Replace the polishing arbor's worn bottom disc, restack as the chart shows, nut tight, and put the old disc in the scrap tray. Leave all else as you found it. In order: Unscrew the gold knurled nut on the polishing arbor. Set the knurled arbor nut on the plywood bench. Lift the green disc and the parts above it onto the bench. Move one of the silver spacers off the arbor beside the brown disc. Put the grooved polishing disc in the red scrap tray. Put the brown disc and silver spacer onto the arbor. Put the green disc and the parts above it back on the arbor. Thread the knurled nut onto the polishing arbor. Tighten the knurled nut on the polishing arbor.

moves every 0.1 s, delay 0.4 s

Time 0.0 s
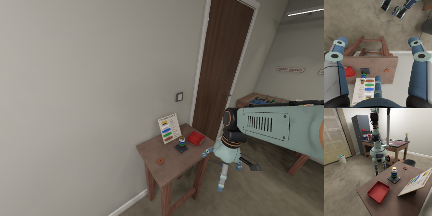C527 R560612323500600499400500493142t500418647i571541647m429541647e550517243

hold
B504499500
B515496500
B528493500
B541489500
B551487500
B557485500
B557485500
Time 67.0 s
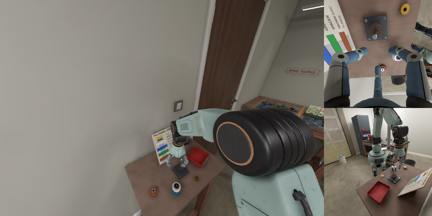C527 R523643359499600500496500400057t500464647i532518646m468518647e541535287

R500533500
R500539500
R500538500
R500532500
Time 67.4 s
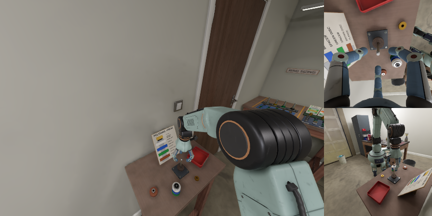C527 R529645363500600500496500400057t500464647i532518646m468518647e542538291

R500524500
R500513500
hold
hold
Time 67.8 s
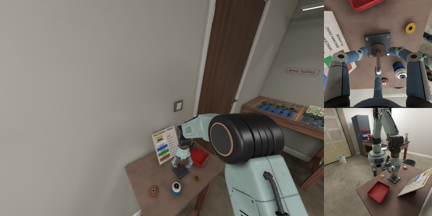C527 R529662363500600500496500400057t500464647i532518646m468518647e541544298

hold
Rt500505500i496498500m504497500
hold
Rt500505500i496498500m504497500
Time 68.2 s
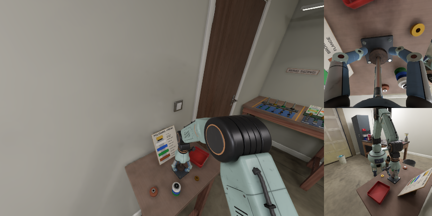C527 R529666363500600500496500400057t500464647i532518646m468518647e541546300

Rt500505500i496498500m504498500
Rt500505500i496498500m504498500
Rt500505500i496498500m504498500
Rt500501500i500499500m501500500
Rt500506498i494496498m507496498
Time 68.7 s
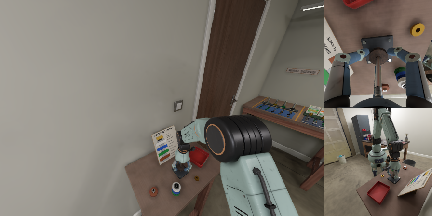C527 R529666363500600500496500400047t500469647i528516646m472516647e541546300

Rt500511496i487492495m513492495
Rt500515494i483490492m517490492
Ri483491493
hold
Ri484491494
hold
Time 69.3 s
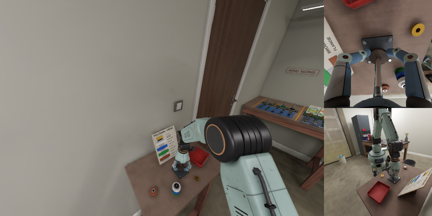C527 R529666363500600500496500400041t500472647i525515646m475514646e541546300

hold
R500491500
R500482500
R500476499
R500474500
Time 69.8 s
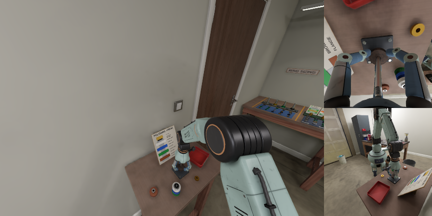C527 R529666363500600500496500400040t500473647i525515646m476514646e541546300

R500473500
R500473499
R500473499
R500475500
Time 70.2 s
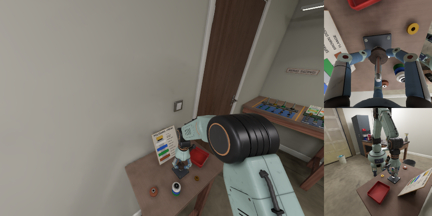C527 R529658363500600500496500400040t500473647i525515646m476514646e541541295

R503480502
R509485506500501500500
R519491515500504500500
R529496522500506500500
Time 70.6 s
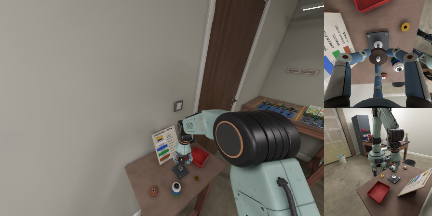C527 R529648363500600500496500400040t500472647i525514646m476514646e542538291

R536500527499507500500
R539502530500508500500
R540504530500509499500
R539505529500508499500t500513495i484490493m515490493
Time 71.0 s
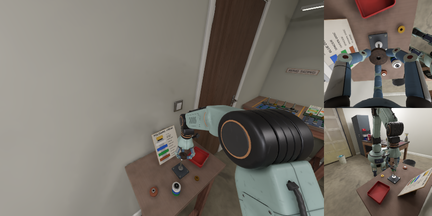C527 R535640368500600500492500400040t500473646i525515646m476514646e546538292

R534512526501507500500
R527521520501506500500
R519531514501504499500
R510537509500502499500
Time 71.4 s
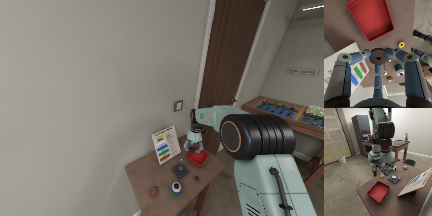C527 R552642381500600499480499402040t500473646i525515646m476514646e552548302

R505533504500501500500
R502524501
R500512499
hold
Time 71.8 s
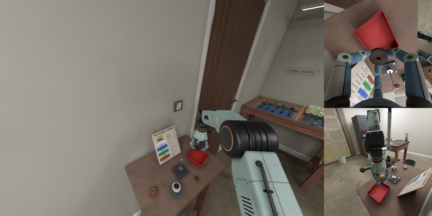C527 R562652389500600499473499404040t500473647i525515646m476514646e556558310

hold
hold
R501501500501507500500
R502502500501515500500
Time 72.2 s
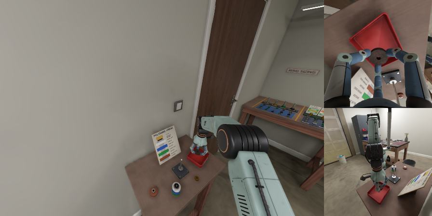C527 R563661389500600499472499404040t500473647i525515646m476514646e557561312

R503503499500517500500
R503503498500517500500
R503503499500517500500
R503503499500517500500
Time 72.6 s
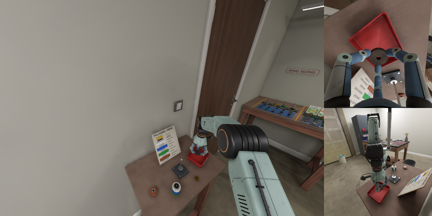C527 R563661389500600500465500406040t500473647i525515646m476514646e557560311

R503503498500517500500
R502503498500516500500
R502503499500516500500
R503503499500517500500
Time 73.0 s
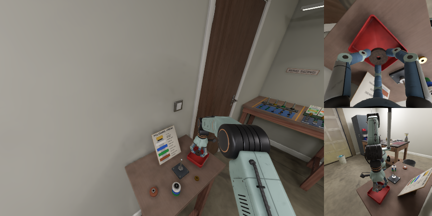C527 R565663389500600500442500419040t500473647i525515646m476514646e558561312

R503503499500517500500
R503503499500517500500
R503504499500517500500
R503505499500516500500
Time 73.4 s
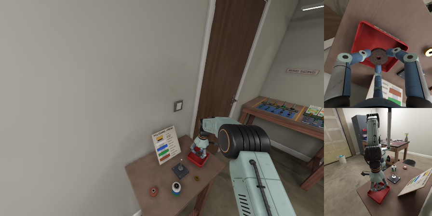C527 R566664388500600500423500436040t500473647i525515646m476514646e558561312

R503509499500514500500
R502512499500511500500
R501514499
R500514499
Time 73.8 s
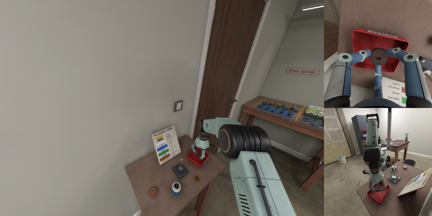C527 R567666388500600500409501459040t500473647i525515646m476514646e559561312

R500508500500500500500
hold
R500500500
hold
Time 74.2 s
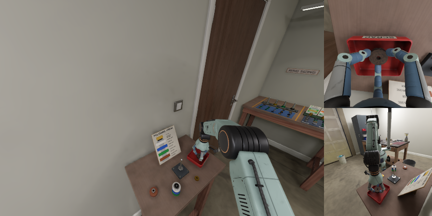C527 R568670387500600500404500471040t500473647i525515646m476514646e559563313

Rt500510496i488492495m511492495
Rt500503499i496497499m504497499
Rt500499500i501501500m499501500
Rt500497500i503502500m498502500
Rt500497500i503502500m497502500
Rm498501500
Rt500498500i501500500
hold
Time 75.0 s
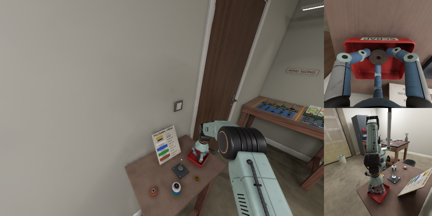C527 R568672387500600500404500471045t500470647i527516647m474515647e559564314

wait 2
R500490500t500497500i502502500m497502500
R500479500
R498470499t500497500
R494467496500499500500
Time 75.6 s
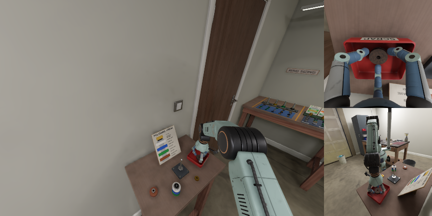C527 R568672387500600500404501471049t500467647i529516647m472516647e559564314

R483468489500495500500i501500500
R471470482500491500500
R463473477499489500500
R459477474499488500500
